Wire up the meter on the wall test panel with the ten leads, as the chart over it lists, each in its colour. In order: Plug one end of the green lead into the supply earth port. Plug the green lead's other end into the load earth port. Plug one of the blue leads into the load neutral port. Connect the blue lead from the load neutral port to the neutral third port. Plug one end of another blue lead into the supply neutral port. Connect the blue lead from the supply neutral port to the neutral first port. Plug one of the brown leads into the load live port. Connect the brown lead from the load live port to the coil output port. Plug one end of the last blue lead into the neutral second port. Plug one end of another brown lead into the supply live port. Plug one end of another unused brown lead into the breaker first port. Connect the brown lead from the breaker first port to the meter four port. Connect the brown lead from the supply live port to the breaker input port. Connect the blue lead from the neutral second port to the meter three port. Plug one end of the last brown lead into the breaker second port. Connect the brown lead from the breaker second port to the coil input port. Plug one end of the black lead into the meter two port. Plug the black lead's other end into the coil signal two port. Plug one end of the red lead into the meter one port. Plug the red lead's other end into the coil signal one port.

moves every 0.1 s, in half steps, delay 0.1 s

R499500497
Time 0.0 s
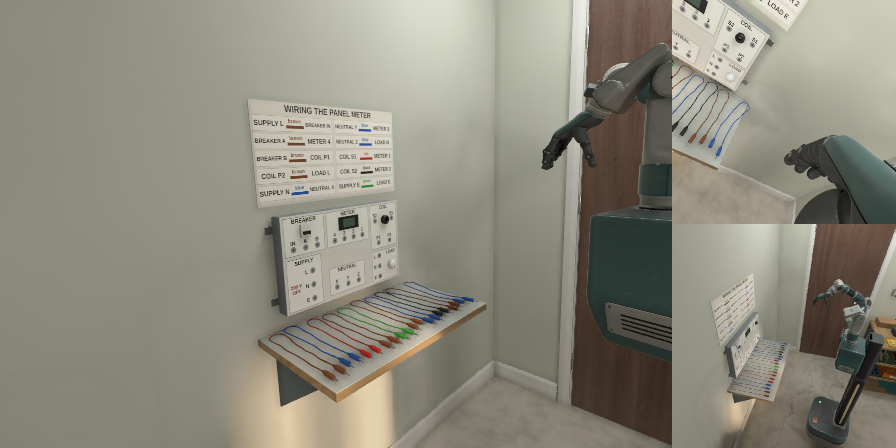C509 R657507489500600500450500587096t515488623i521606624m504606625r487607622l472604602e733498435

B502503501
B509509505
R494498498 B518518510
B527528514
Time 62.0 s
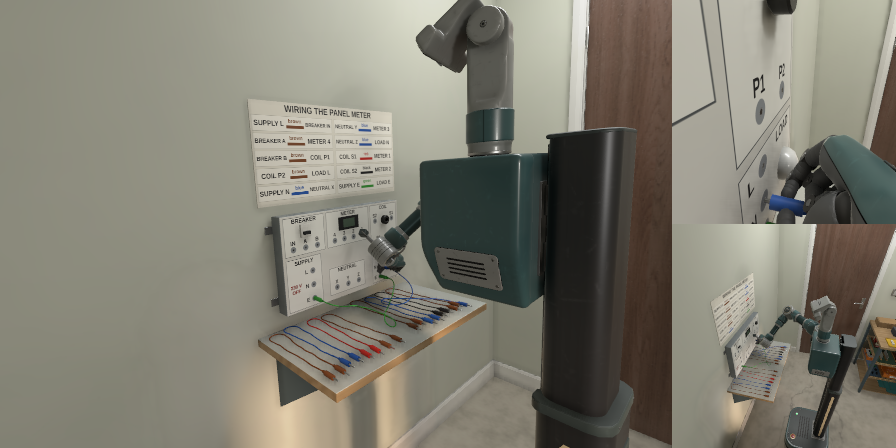C509 R536593557477575562576475559000t514536605i519557607m506545562r490543556l478542551e591514511

R478498515
R476498518
R475498520502498501500
hold
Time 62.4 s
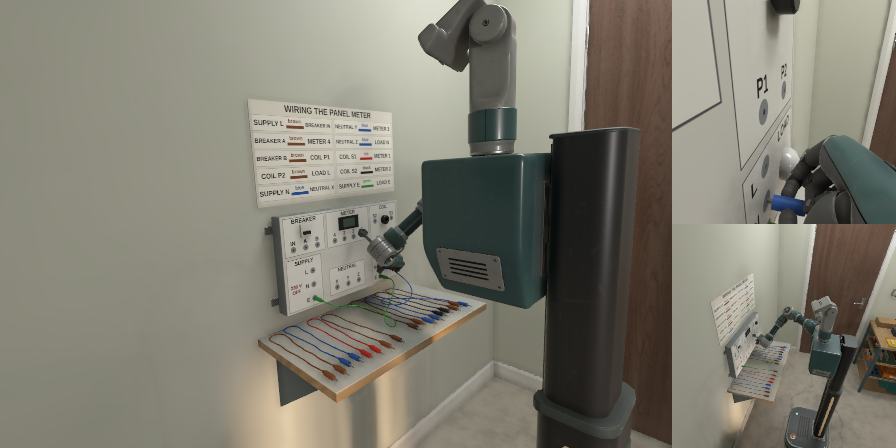C509 R536593557477575562577475559000t513537604i519557607m506545562r490543556l478542551e590514511

R479498517
R490498508
R500498500
R500498500
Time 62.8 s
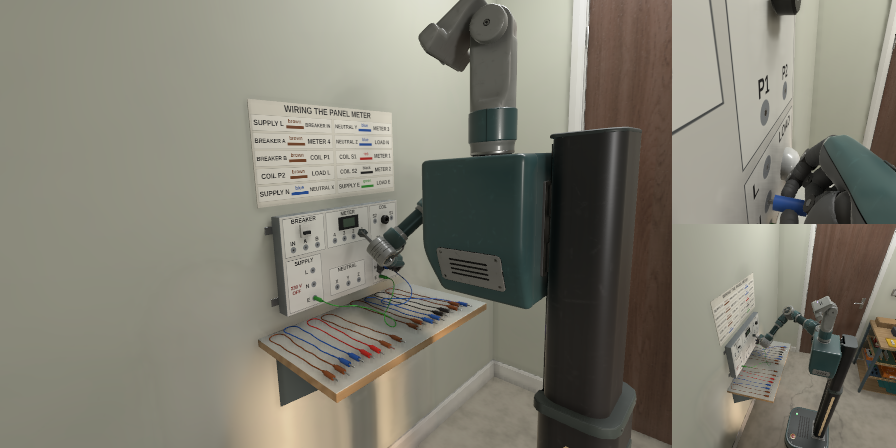C509 R536593557476575562577475559000t512537604i518557607m506545562r490543556l478542551e590514511

R497498501
hold
hold
R497498498t507519488i505480486m500499501l500499501
R498498496t505509496i502490493m500499505r499500503l501498502
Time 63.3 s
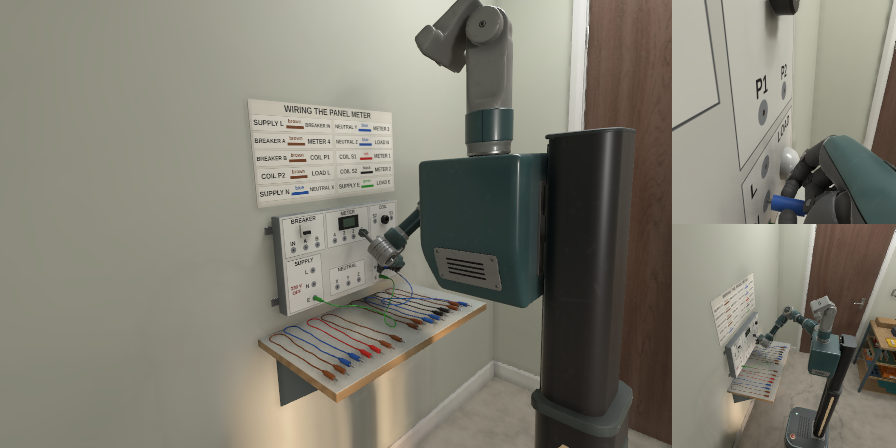C509 R536593557476575562576475560000t513536605i518557608m506545562r490543556l478542551e591514512

Rt504497501i500503499m500499507r500496506l500499505
R501498496t503492503i499508500m500498508r500497508l500498505
R504498493501498498500t504491503i499509500m500498506r500498507l500499503
R509498489501494496500t501494501m500499506r500500506l500500502
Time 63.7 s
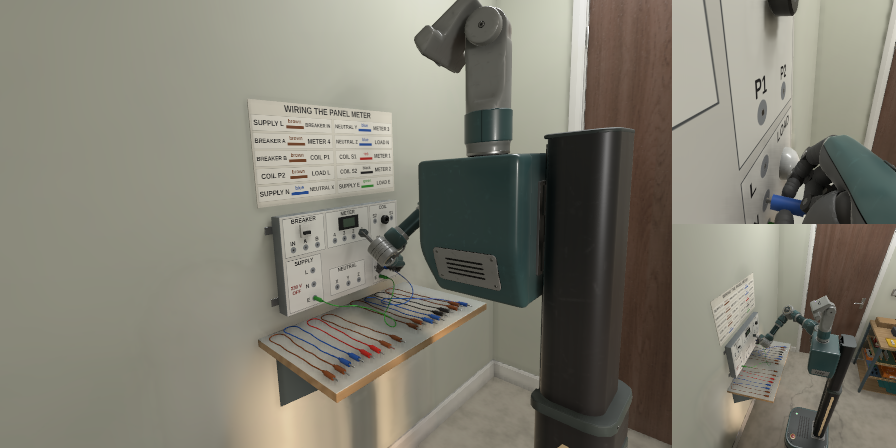C509 R536593557476575562576475560004t517533606i518561607m506543568r490540561l478540555e592514512

R513500487502492494500t500499499i499502500r500500505l501500502
R513500487503494495500i500499501m500501504
R507500490i500499500m500502504l500500502
Ri500499500m500502502l500500501
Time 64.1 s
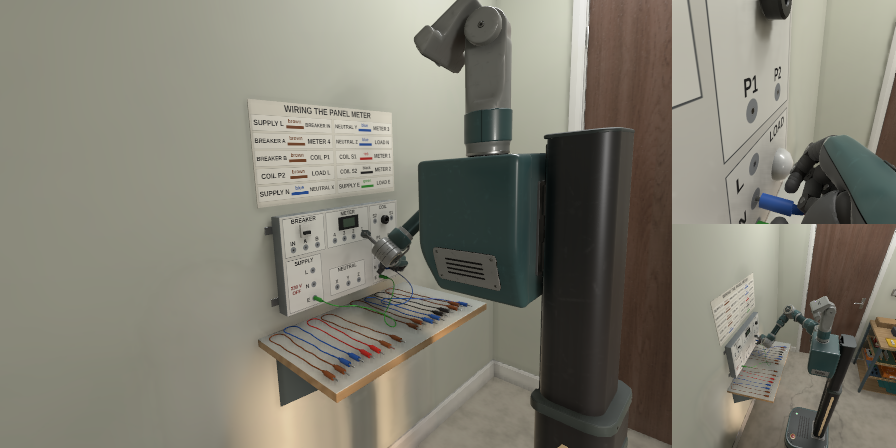C509 R538593555476575562573472563012t517528607i517566608m506542574r490540568l479540558e594513511

Rm500501499
Rt500502500i500497500r500501499l501499501
Rt500505500i500495500r500500498
Rr500500498
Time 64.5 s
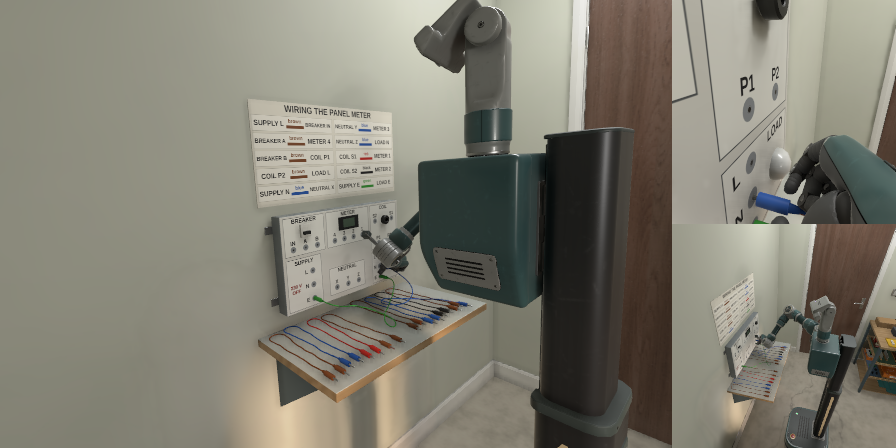C509 R538593554476575562572471563011t517529606i517565608m506544575r490540568l479539559e594513511

Ri501495500
Ri501495500
Rt500497500i501495500
Ri500497500
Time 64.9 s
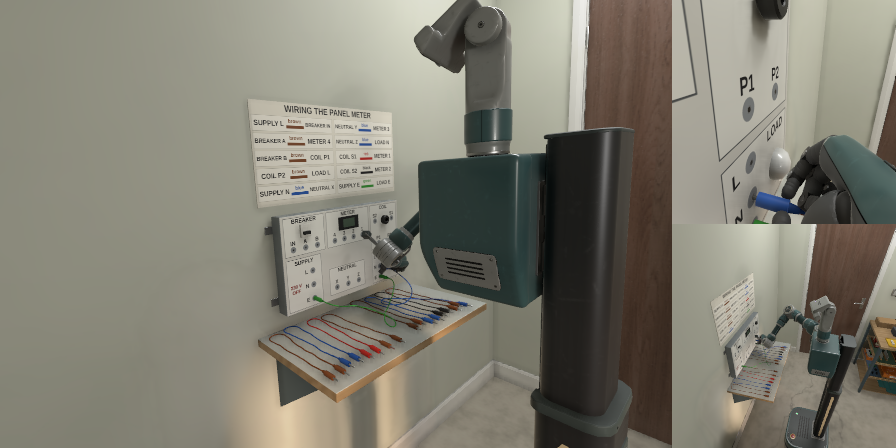C509 R538593554476575562572471563004t517533607i518559608m506544575r490540566l479539560e594513511

Rt501508496i501492495m500500498r500500498l500501499
Rt502519491i503485490m500500497r500500497l500500497
Rt503525486i505480485m500500497r500500497
Rm500500497r500500497l501500497
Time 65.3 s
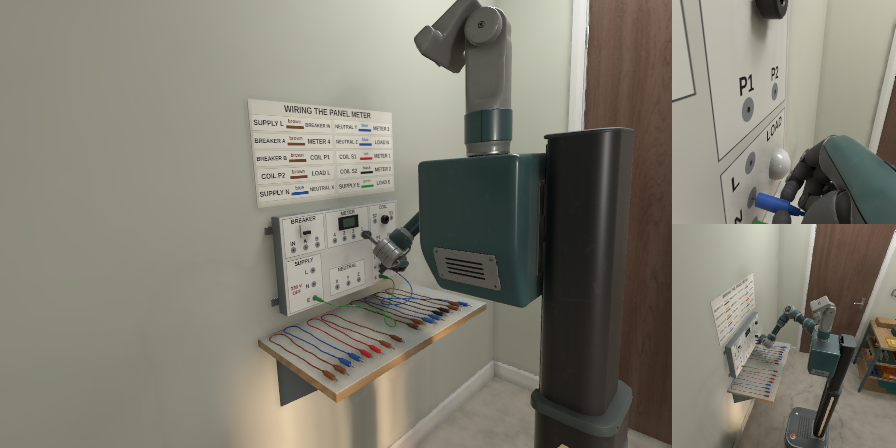C509 R539593554476575562572471563002t518534606i519556607m507544573r490540565l479539559e594513511

Rt503523485i505479484m500500497r500500497
Rm500500497r500500497l501501498
Rm500500497r500500497l500500498
hold
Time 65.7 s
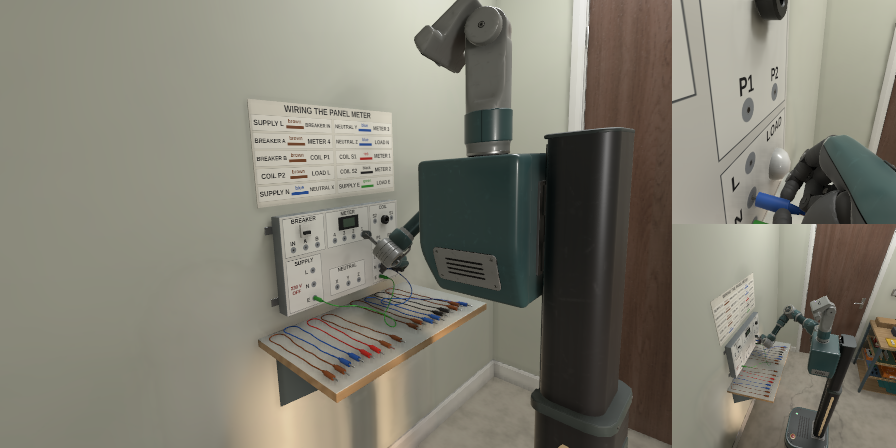C509 R539593554476575562572471563000t517535606i518557608m507544569r490540561l479539555e594513511

R498498499i505478483m500500497r500501497l500500498
R496498499
R490496501m500500497l500501498
R486496503
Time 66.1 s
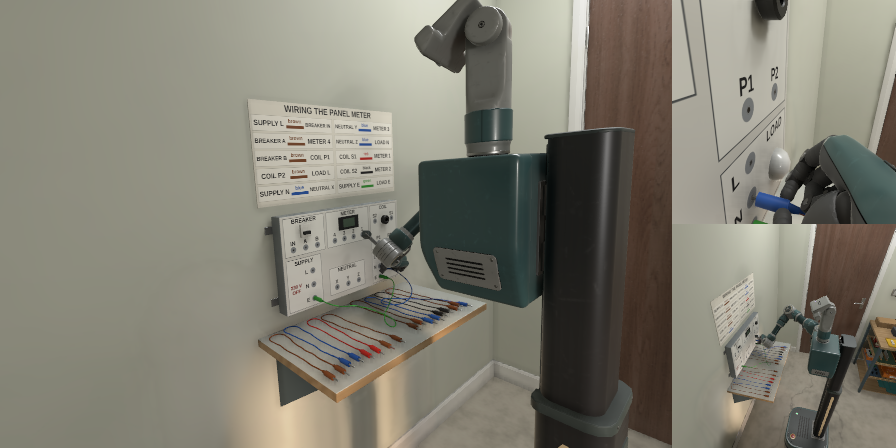C509 R539593554476575562573471563000t517535606i519557608m507544566r491540558l479540553e594513511

R486494507m500501498r499501499l500501499
R485496509
R483496511
R482498510r500501499l500501499
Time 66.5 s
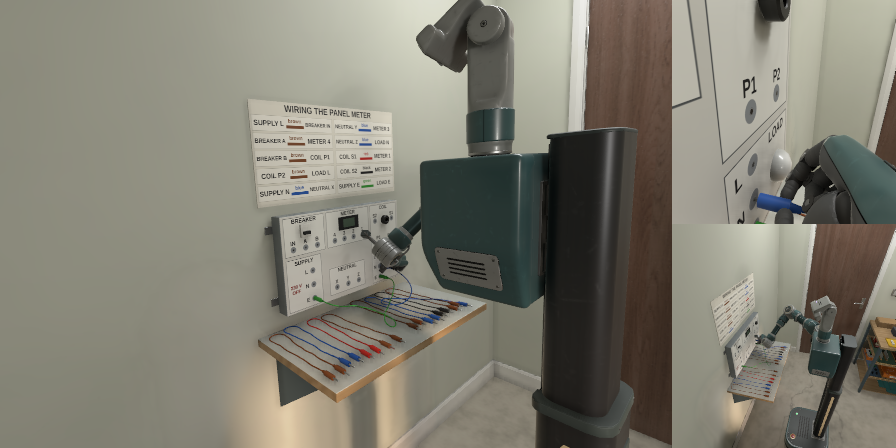C509 R538592555477575562573471562000t516536605i518557608m507545563r490541557l478541552e593513511

R478498512
R477498513
R478496512
R482496510t506522486i506476482r500501500
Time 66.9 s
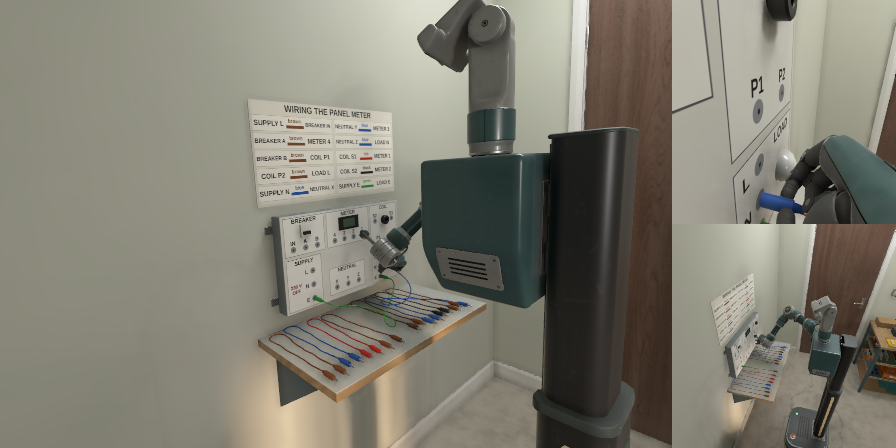C509 R537593556477575562573471562000t515536605i518557608m507545563r490542556l478542551e591514511

R480496513
R477496516e488492500
R476496518
R474498521
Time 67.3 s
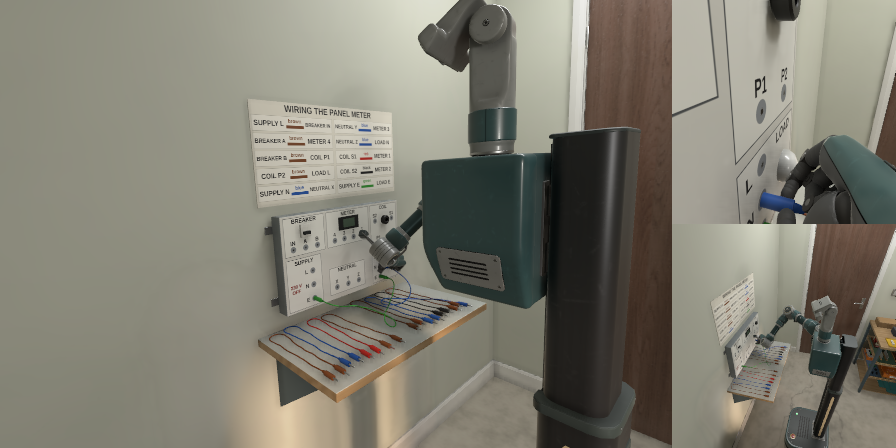C509 R537593556477575562573471562000t514536605i518557608m507545563r490543556l478542551e591513511

R474498521
R476498518
R480498513
R492496504
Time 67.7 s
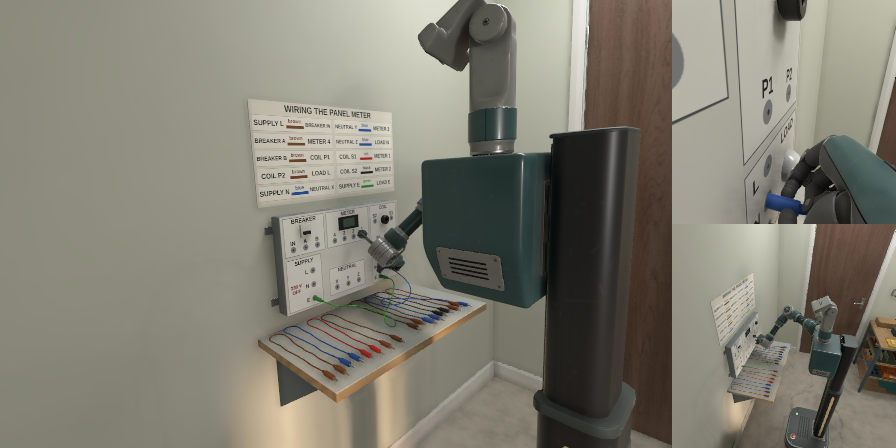C509 R536593557477575562573471562000t514536604i518558608m507545563r490543556l478542551e589513511

R503496495
R504496493
R502496494
hold
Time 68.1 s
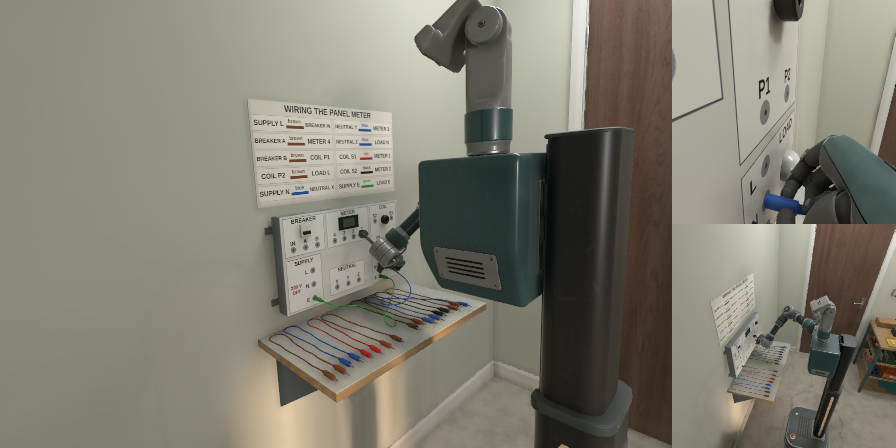C509 R536592557476575562573471562000t515536605i518557609m507545563r490543556l478542551e591513512

hold
hold
hold
hold
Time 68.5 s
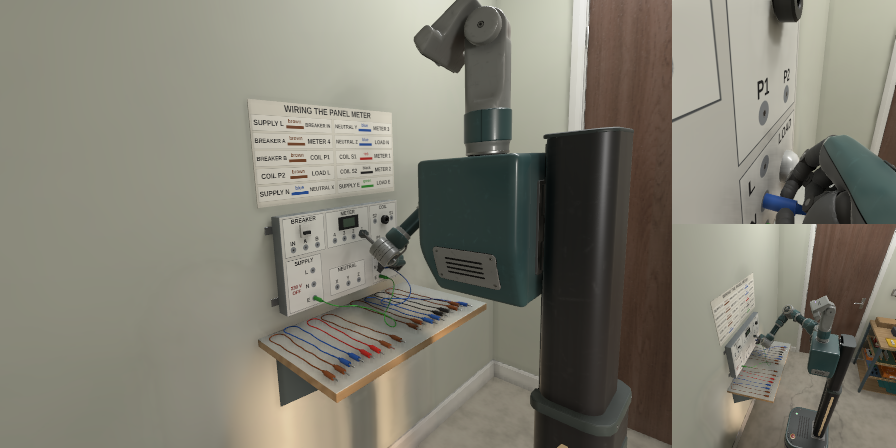C509 R536592556476575562572471563000t516536605i518557609m507545563r490543556l478542551e592512512

hold
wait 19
R499498497t505523485
R498498499t504519489i504481486m500500501r500500501l500499501
Rt503507497i502494494m500499506r500500504l501498505
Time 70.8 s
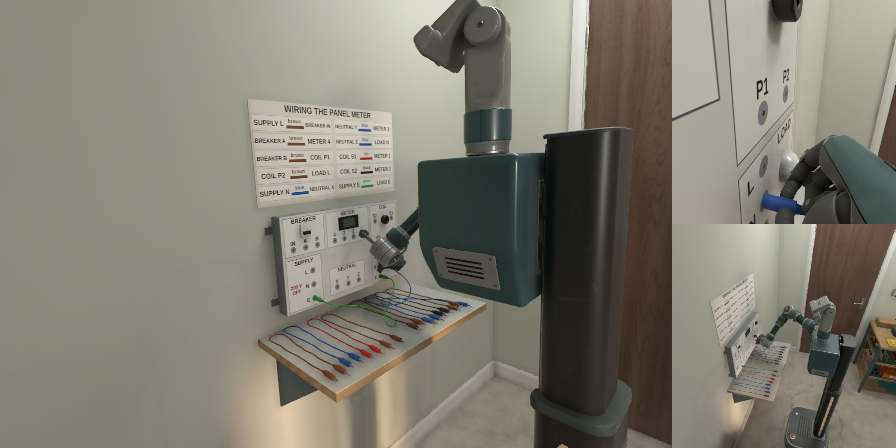C509 R536592556476575562572471563000t516536605i518557609m507545563r490543556l478542551e592512511

R501496496t502501500i500500498m500498510r500499506l501497506
R503490492t502493502i499508499m500499509r500498508l501499506
R504482486t501487502i498515499
R510478478497504501500t499482500i497519499r500498503l500500503
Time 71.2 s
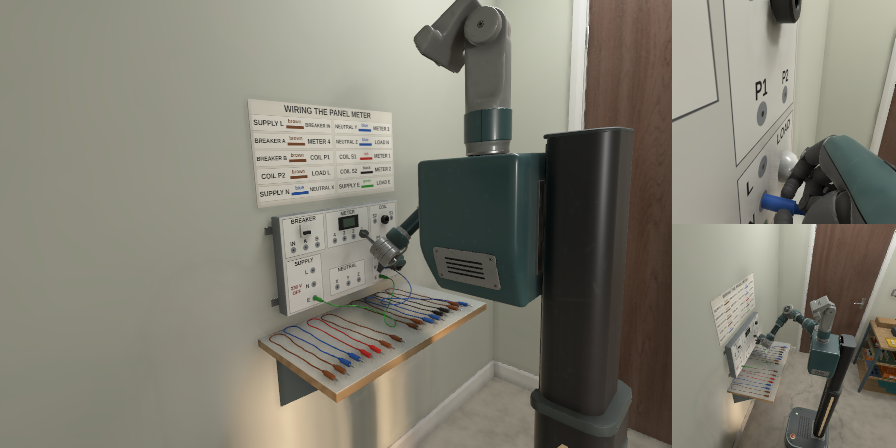C509 R537592556476575562572471563003t517534606i518560608m507543572r490542562l479539557e592512511

R514478471492510502500t498483503i497517504r500499501
R522482467483518503500t498489504i498510505r500500501
R533488462476524503500
R544492459472530506500
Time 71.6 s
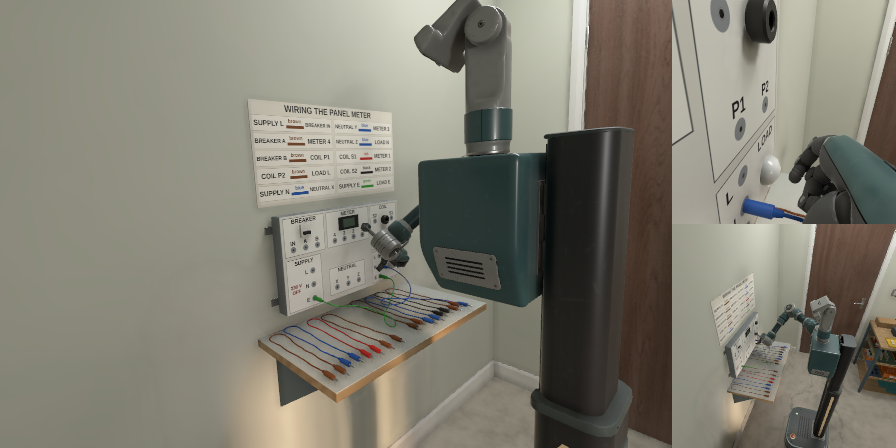C509 R540588550480578559577476559034t516513610i515581611m507544574r490540566l479539560e596509511

R552496458470534506500
R555500460468536508500
R559502462469538511500
R562506467471538515500
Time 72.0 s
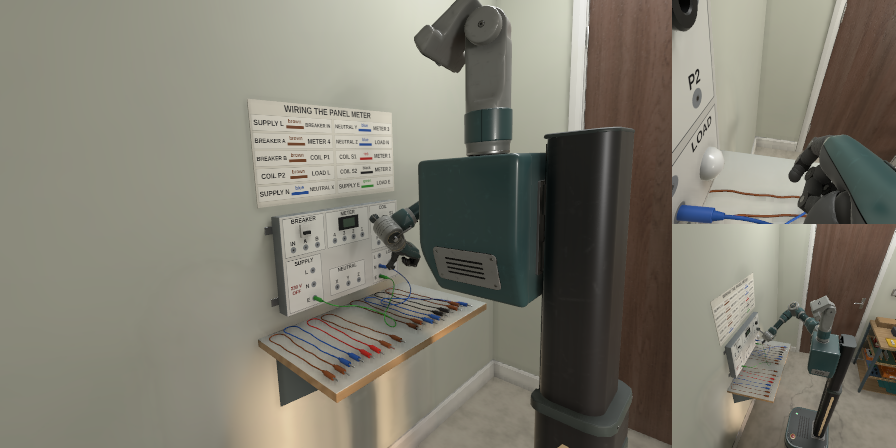C509 R551587542488589544591492541036t515512611i515582612m507544574r490540566l479539560e605509510

R565510471475540517500e570504484
R567514475476540518500e565506481
R565518478477542516500
R565524481480544516500
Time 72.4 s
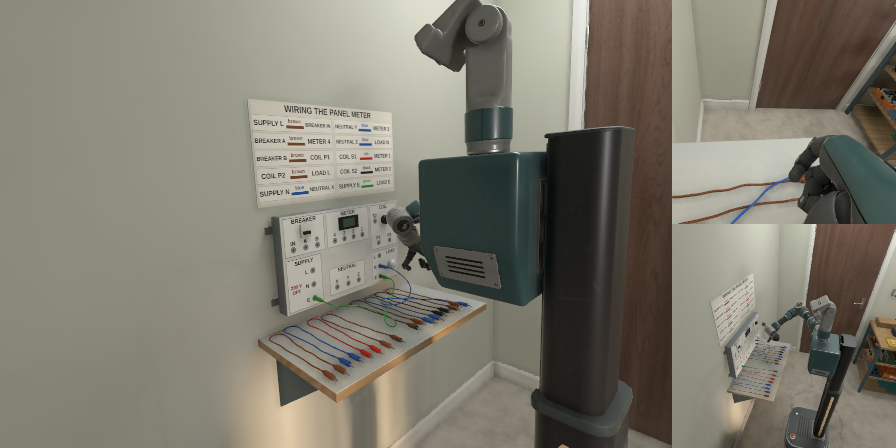C509 R566590535487595529599509513036t515512611i515582612m507544574r490540566l479539560e619510507

R564530482483544515500
R561534483486544510500
R556538484487546506500
R548542486486546500500
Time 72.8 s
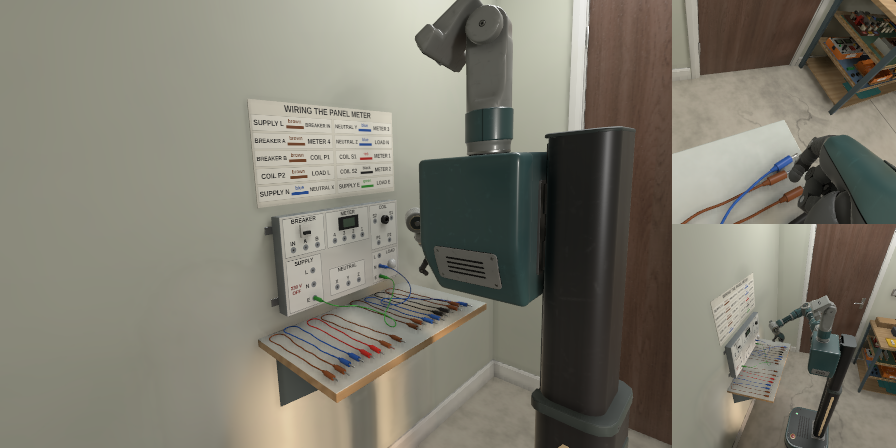C509 R580597531485597521596519478036t515512611i515582612m507544574r490540566l479539560e632514502

R538542489486542496500
R524540492485538490500
R516536494483534489500
R511528495484526487500
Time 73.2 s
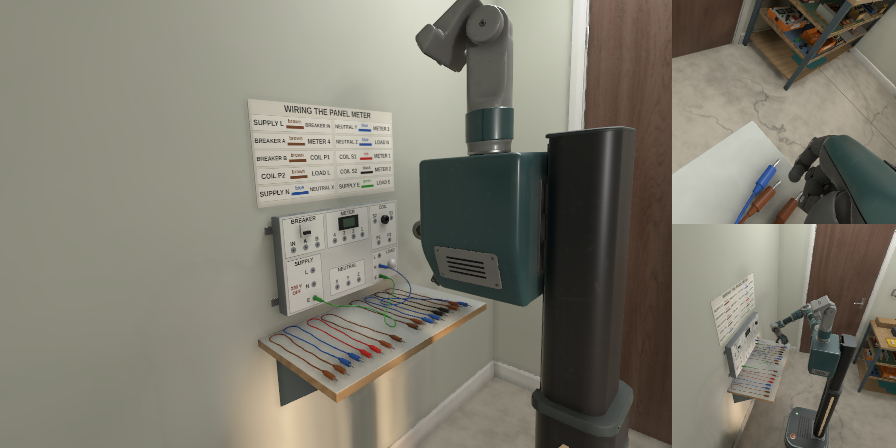C509 R589606529494599514584513447036t515512611i515582612m507544574r490540566l479539560e632517502

R505520496486518488500
R501510496490510493500
hold
hold
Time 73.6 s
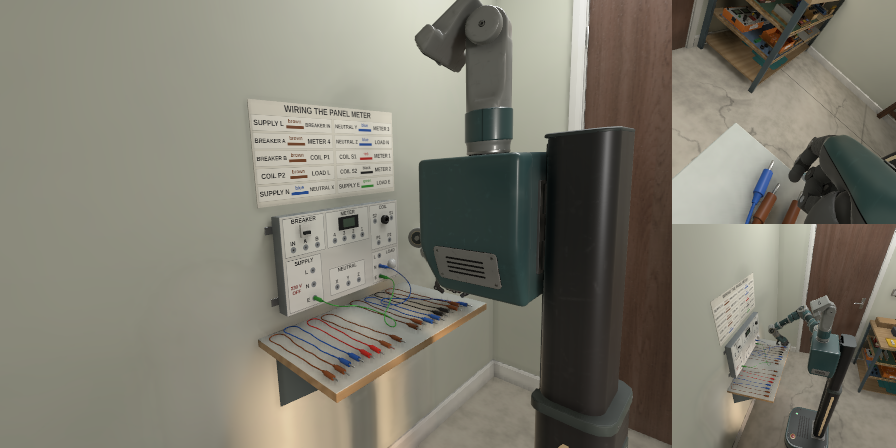C509 R590611528503600504575500434036t515512611i515582612m507544574r490540566l479539560e625519505

hold
R509510497500504500500
R516520494500508500500
R519524493499508502500
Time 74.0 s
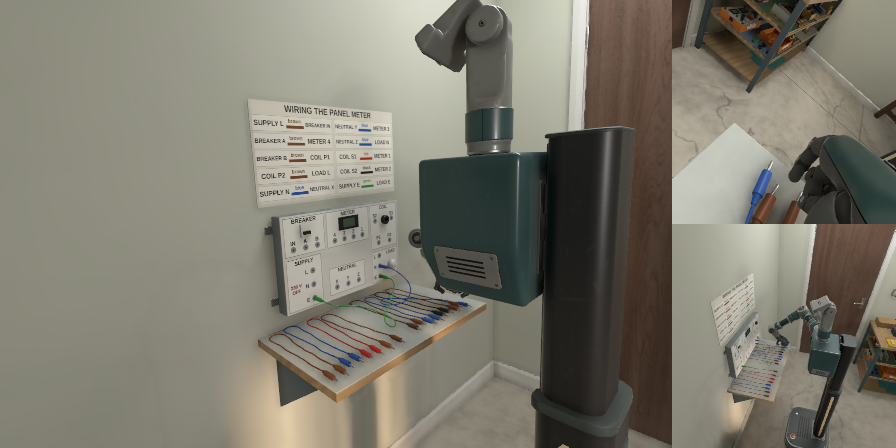C509 R591612528503600504574500433036t515512611i515582612m507544574r490540566l479539560e626520505

R519524493499508502500
R513522494499506502500e496506502
R505518496
R499514497500502500500
